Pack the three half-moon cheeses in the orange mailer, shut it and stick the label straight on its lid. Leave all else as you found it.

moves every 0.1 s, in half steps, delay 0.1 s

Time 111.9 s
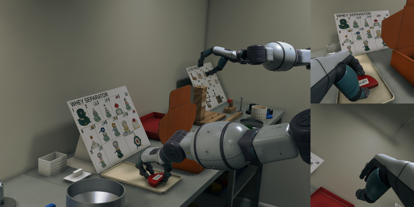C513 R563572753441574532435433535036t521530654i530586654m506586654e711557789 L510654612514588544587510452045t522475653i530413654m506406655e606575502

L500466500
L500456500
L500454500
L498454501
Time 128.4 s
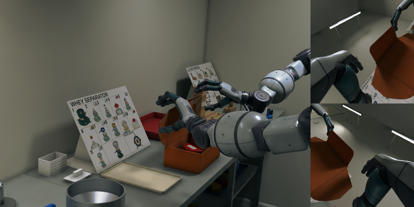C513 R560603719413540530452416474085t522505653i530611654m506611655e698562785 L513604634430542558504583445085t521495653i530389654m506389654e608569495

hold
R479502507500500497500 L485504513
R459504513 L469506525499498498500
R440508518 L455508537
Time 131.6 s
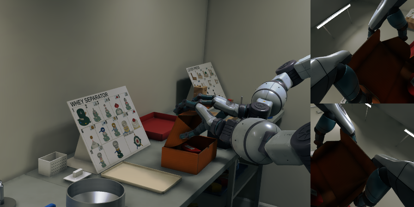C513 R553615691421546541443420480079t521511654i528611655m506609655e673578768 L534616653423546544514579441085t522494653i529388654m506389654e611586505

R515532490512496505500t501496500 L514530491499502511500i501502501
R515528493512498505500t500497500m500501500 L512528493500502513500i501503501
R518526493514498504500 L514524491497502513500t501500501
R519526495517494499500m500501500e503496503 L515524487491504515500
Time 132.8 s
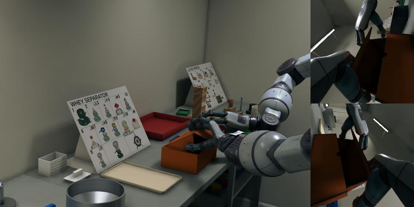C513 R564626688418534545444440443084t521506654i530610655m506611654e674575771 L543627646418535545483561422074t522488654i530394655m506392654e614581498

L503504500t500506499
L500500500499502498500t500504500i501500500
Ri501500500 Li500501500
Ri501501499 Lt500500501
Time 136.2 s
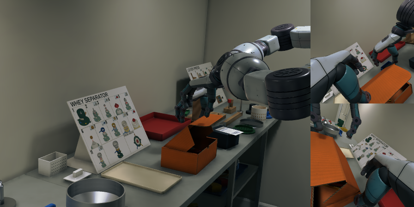C513 R544623697487598487407484468069t521513654i530603655m506603655e660530776 L548600654495598521575518437070t521487653i530397654m506397654e587551510

R486514511483498488500e469468481 L509510524502492480500
R485512510484498490500 L509512524502494480500
R485512510485496491500e496528495 L508510522502494483500
R486512509485496491500e507556502 L509510524502494483500
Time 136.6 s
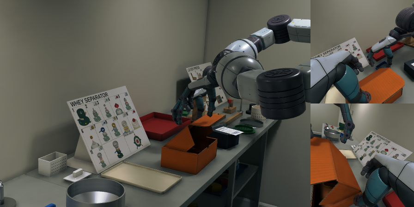C513 R541625699495597475406487467070t521513654i530603655m506603655e655523773 L551602659508597522580507441070t521487653i530397654m506397654e583552516

R488520507484496490500e513580503 L512510527500492482500
R488542507480496488500e512606495 L514516533501490476500
R486558509480496488500e507610486 L513516538501488473500
R491560505486498493500e503584485 L510516531501490476500
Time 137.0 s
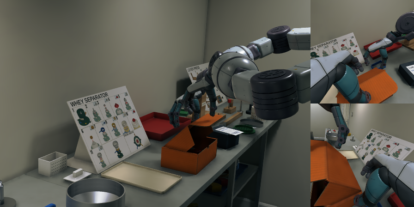C513 R539631700505592462407490465070t521513654i530603655m506603655e656544772 L554604666523594524584493447070t521487653i530397654m506397654e579555524

R496544501e501546489 L507510521500494482500
R499520498500500503500e501516494 L505502509
R503506497e500504497
hold
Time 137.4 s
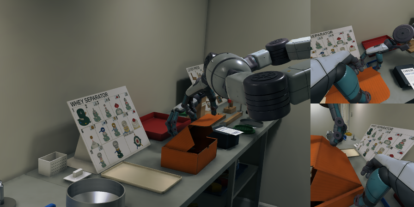C513 R538638700507591458407491465070t521513654i530603655m506603655e656550770 L555606670532591525585484450070t521487653i530397654m506397654e578556527

hold
R506506498 L500508497502498506500
R512512495 L503514495505496509500
R516512492 L506518492507494512500
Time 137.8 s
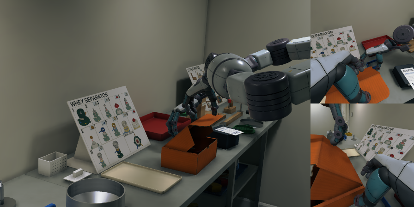C513 R539639700506591459407490465070t521513654i530603655m506603655e657550770 L556607669529592526586487450070t521487653i530397654m506397654e579557525

R515508490 L509516492507494515500
R509504495 L509518492507494515500
L508518494506494513500
L506520492506494513500
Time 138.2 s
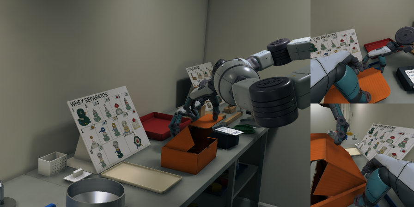C513 R541641699506591459407490465070t521513654i530604655m506603655e658550771 L557610668520593532588497453070t522487653i530397654m506397654e582560523

L508518494506494513500
L509520492507494512500
L509518492509494514500t499500500
L508518494507494515500
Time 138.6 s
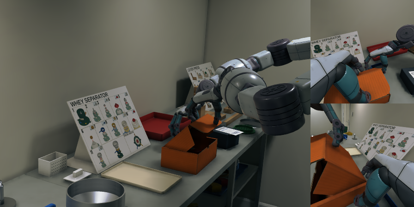C513 R541641699506591459407490465070t521513654i530604655m506603655e658550771 L558613667511593536590506457070t522487653i530397654m506397654e585564519

Ri500499500 L506518495506494513500
L502516496506494513500
L497514497507494512500
L496512498507494512500e512516495
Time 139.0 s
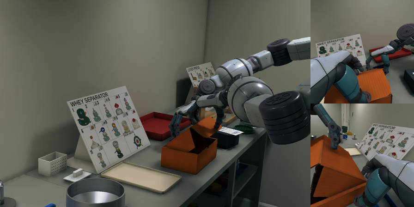C513 R541641699506591459407490465070t521513654i530604655m506603655e658550771 L559617666499591542591518462070t521488653i530397654m506397654e590570517

L496512498506494513500
L494512499506494513500
Ri500498499 L496514501506494513500
L493514501505494512500
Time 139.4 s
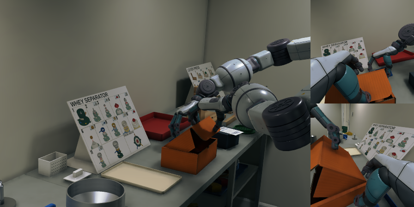C513 R541641699506591459407490465070t521513654i530604655m506603655e658550771 L558619666490588546590528467070t522488653i530397654m506397654e593574516

L490516503506496511500
L481522508
L478528511501500502500
L473526514497502497500t499498499
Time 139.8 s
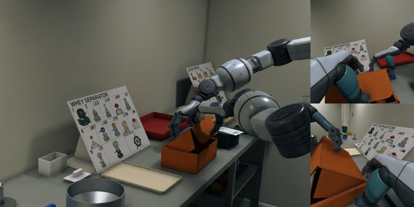C513 R541641699506591459407490465070t521513654i530603654m506603655e658550771 L556622667484586548589534470071t522489653i530397654m506397654e594577517

Ri501499501 L475526513495502494500
L480524511
L488524507501500502500t498497500
Ri500499500 L494520502504498507500
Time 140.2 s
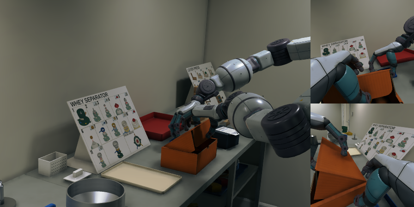C513 R541641699506591459407490465070t521513654i530603655m506603655e658550771 L552627670487588546590530468071t522489652i530397654m506397654e593578520

L499514498505496509500t499496500
L502512496504496507500t499496500e510512497
L503514497t499496501
Ri500499500 L500512500500500500500t500496501
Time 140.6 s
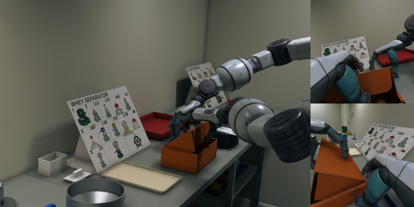C513 R541641699506591459407490465070t521513654i530603655m506603655e658550771 L551629670483586548589535470071t521488653i530397654m506396654e595582520

L500508500498502494500
L498506501495504491500
L498504501494504489500
L500506503495504488500m499505501
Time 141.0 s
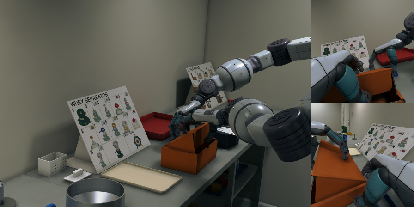C513 R541641699506591459407490465070t521513654i530603655m506603655e658550771 L551630669485587547589533469072t521488653i530397654m506394654e594581520

L501506502495504488500i500502501m499502501
L503508500494504487500t501494500i500505500m500503500
L503510500494504487500
L506510501494504487500
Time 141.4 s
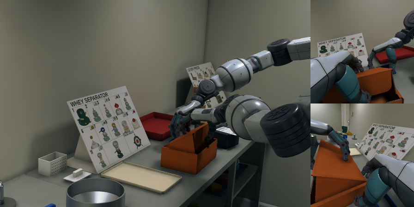C513 R541641699506591459407490465070t521513654i530603655m506603655e658550771 L552631670492589544590526465072t520487654i530400655m506390654e591577521

L508510501494506487500
L512510498494506484500
L512510498494506484500
Ri501500500 L513510500496504485500
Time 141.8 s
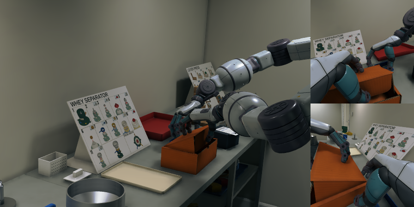C513 R541641699506591459407490465070t521513654i530603655m506603655e658550771 L553631669498591542590520462072t521487654i530401654m507387654e590575521

L513510500494504487500
L511510501495504488500
hold
hold
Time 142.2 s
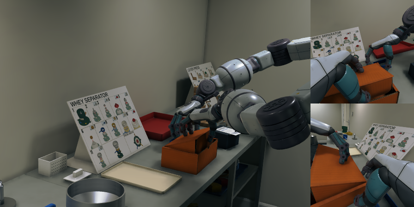C513 R541641699506591459407490465070t521513654i530603655m506603655e658550771 L554631668503592539590514460073t521487654i530401654m506384654e589573521

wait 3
R498498501
hold
Ri499500500
R500500500
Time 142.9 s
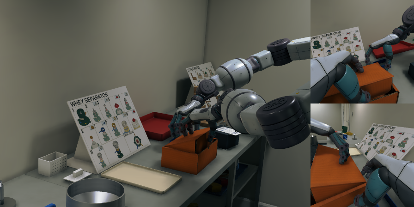C513 R541641699506591459407490465070t521513654i530603655m506603655e658550771 L554631668503592539590514460073t521487654i530401654m506384654e589573521

hold
R500490503497502503500t500503500i500496500m500496500 L508510501t501497499i500499500m499511500
R502472509494504508500t500502500i500499500m500499500 L511510501t501503500i500492501m499506501
R506450516489506515500t500507500i500495500m500498500 L513512500t500510500i500486501m499502501
R511434520485508520500t500501500i500498500m500498500e562508534 L513514500t500511500i500485500m500501500e496494501
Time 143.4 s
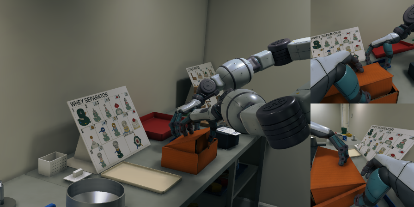C513 R541637700502590456407486467066t521515654i530601655m506601655e663551774 L554631668504592539590514459080t521491653i530396655m506383654e589573521

R518430522483510524500t500502500i500497500e576520536 L513516500t500509500
R527436520484508528500t500499500i501500500m500499500e589536533 L510514500t500504500m500504500
R541454518484508531500e603558527 L512518498i500499500
R555472514485510533500i500501500e615576520 L512522498m500507501
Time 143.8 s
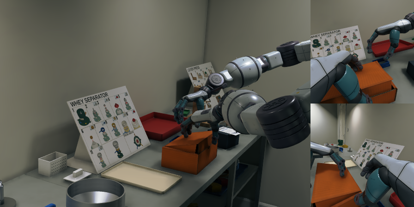C513 R545623703484584448409466475062t521517654i530599655m506599655e680556781 L556633668504592539590513459097t521500653i530384655m506380654e589573520

R566488511487512531500e620582510 L512522498m500508501
R568494507493512529500e613576502 L509518498m500509501
R563496505496514527500e607570495 L507514499
R565500503499514524500 L504514499m500507501
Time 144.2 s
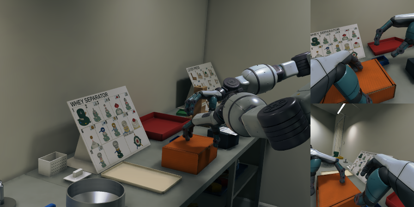C513 R556619706462575445417446484063t521516654i530599655m506599655e702570783 L557636668505592539590513459096t521500653i530384655m506382654e590574520

R567500502502518522500 L504514499m499507500
R569498502507520521500
R574496501510526518500e593518496
R575496500511530514500e581494504 L504508499
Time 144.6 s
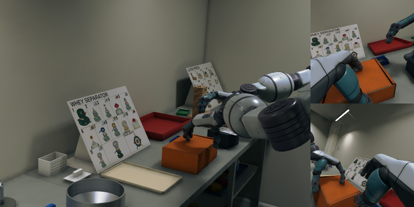C513 R569618707445569454425435493063t521516654i530599655m506599655e722577782 L557636667504592540590514459095t521500653i530384655m507384654e590574520

R571494498513532510500e562476509 L504490499
R566494498515534506500e544476510 L500468497499502496500
R561496499515536503500e531482506 L485448491502508499500m499501501
R558500499514536499500 L468444480503516503500m500496500
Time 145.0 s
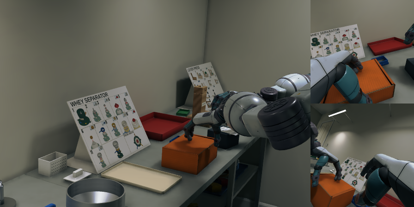C513 R583617708431568475429430504063t521516654i530599655m506599655e733573784 L557632667506592539590513458092t521500653i530384655m505390655e589571519

R550496498513536497500 L449450467505526506500m500495500
R549500496512536495500 L438468456506532508500
R546500496511536494500 L429474452510534510500
R542498497509534495500 L431472453510534510500e493418469
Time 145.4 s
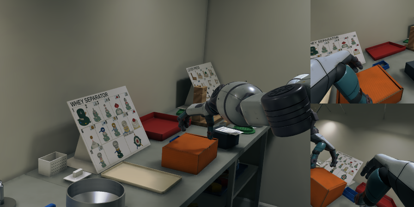C513 R594616709429571499430430516063t521516654i530599655m506599655e735575782 L547623660508591541580518443095t521500653i530384655m505385655e589557510

R530500499507528496500 L447478464509526508500e489426483
R522502498505520496500 L461482475507518505500e486440493
R514502499505516496500 L472492482504514502500
R514500499503516497500 L469490481503514503500
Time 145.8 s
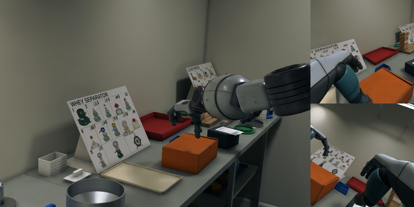C513 R600615710432572513432431525063t521516654i530599655m506599655e734579780 L538619654511589544568525432095t521500653i530384655m505385655e587547508

R514496499503516497500 L469488481504514505500e493462501
R516500497503516497500 L471490480504514505500
R516500497503516497500 L472492482504512505500
R517500499503516497500 L472490482504512505500
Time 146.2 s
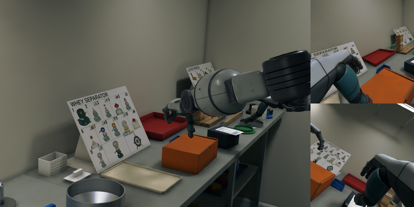C513 R603615710435573523434432532063t521516654i530599655m506599655e731585777 L531617649513588545560530425095t521500653i530384655m505385655e586541508

R516498500503516497500 L475492482503514503500
R518500500503522497500 L475490482503514503500
R526504500503530495500 L475490482504514505500
R526520500503532495500 L479492484504512505500
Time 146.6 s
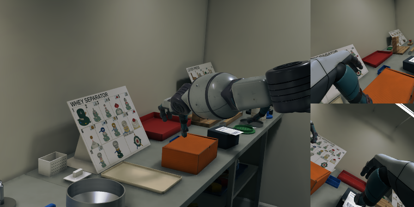C513 R607615710439573531437432538063t521516654i530599655m506599655e730590774 L526615646515588546553532421095t521500653i530384655m505385655e588547507

R518542503503528495500 L490496490
R508556506503518497500
R499554508502508499500e497518484
R498540507e499506496
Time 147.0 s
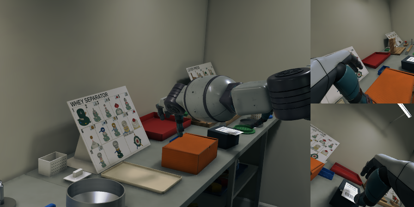C513 R611623712449574543443433548063t521516654i530599655m506599655e727601766 L523614644515587547548535419095t521500653i530384655m505385655e589550507

Re499502498
R500504500
hold
hold
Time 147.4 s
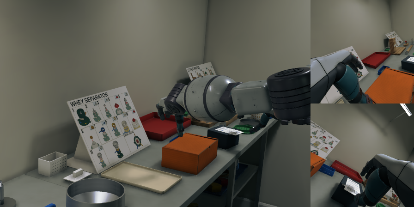C513 R611627712449574543443433548063t521516654i530599655m506599655e727601766 L523614644515587546548535419095t521500653i530384655m505385655e589550507

hold
hold
L500502503
hold
hold
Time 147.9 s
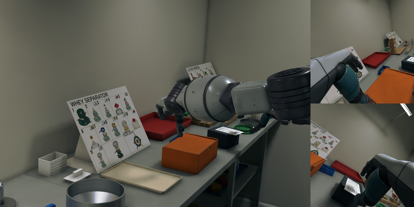C513 R611627713449574543443433548063t521516654i530599655m506599655e727601766 L524614645515587546548535419095t521500653i530384655m505385655e589550507

hold
R489518506t500502500i500498500m500498500 Li500501500m501502500
R480538514t500505500i500495500m500495500 Lt500496500i500504500m501505500
R474550519500502500500m500495500 Lt500492500i500508500m500508500
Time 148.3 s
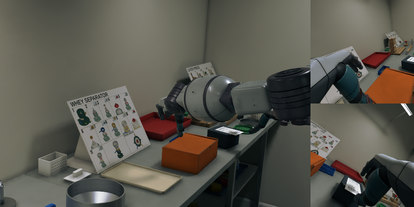C513 R609630714449574543443433548059t521518654i530597655m506597655e727601765 L524614645515587546548535419092t521499653i530386655m506387655e589550507

R472548520t500505500i500495500m500495500 Lt500490500i500510500m500510500
R472540520t500504500i500495500m500495500 Lt500489500i500511500m500511500
R477528519t500504500i500495500m500495500 Lt500490500i500511500m500511500
R486514511t500505500i500495500m500495500e494492505 Lt500491500i500511500m500511500
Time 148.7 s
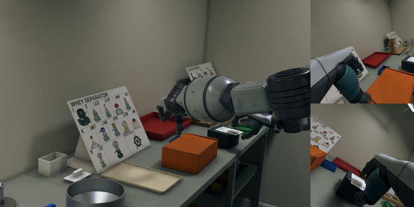C513 R603639718449574544444433549047t522523654i530591655m506591655e726603764 L523614645515587546548535419066t521486653i530399655m506400655e589550507

R495506504t500505500i500495500m500495500e495492504 Lt500491500i500511500m500511500
Rt500505500i500495500m500495500e500496503 Lt500491500i500511500m500511500
Rt500505500i500495500m500495500 Lt500491500i500511500m500511500
Rt500506500i500495500m500495500 Lt500490500i500511500m500511500
